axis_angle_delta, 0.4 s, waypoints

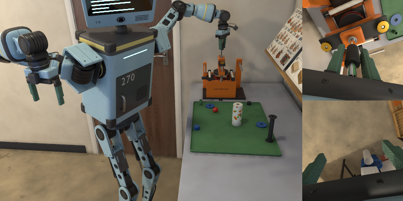R 126 -498 1234, 0 1 -100, 97 26 1, 110. L 193 773 1132, -1 0 -100, -8 -100 0, 31. Base. Camera 1004 -939 1627, -59 68 -43, 77 63 -7

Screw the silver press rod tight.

right position: 0.0 0.0 0.0; rotation: -0.85 -0.53 -0.02 0.1
left position: 0.0 0.0 0.0; rotation: 0.00 0.00 1.00 24.6; gripper: 1.2
base: 0.0 0.0 0.0
